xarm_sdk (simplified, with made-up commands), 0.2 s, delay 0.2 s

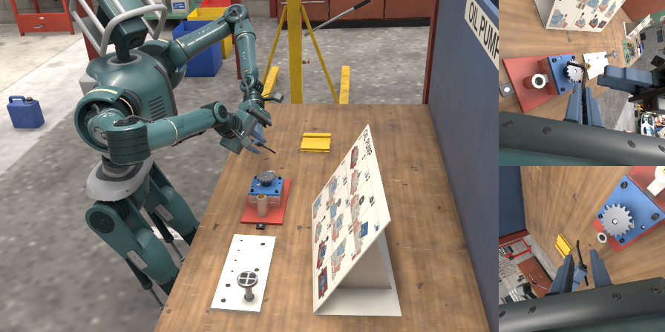R 431 -91 1038, 44 54 -71, -46 -55 -70, 26. L 421 -32 1018, 21 -84 -51, -45 -54 71, 4. Base. Camera 679 -1374 1743, -18 84 -51, 98 17 -8
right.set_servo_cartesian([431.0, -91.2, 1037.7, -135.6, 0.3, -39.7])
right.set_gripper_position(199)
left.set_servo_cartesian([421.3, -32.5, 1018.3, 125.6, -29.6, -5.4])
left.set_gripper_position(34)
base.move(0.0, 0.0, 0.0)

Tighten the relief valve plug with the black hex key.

right.set_servo_cartesian([437.8, -78.8, 1030.7, -135.6, 0.2, -40.6])
right.set_gripper_position(153)
left.set_servo_cartesian([421.7, -32.1, 1018.6, 125.5, -29.6, -5.5])
left.set_gripper_position(2)
base.move(0.2, 0.1, 0.0)
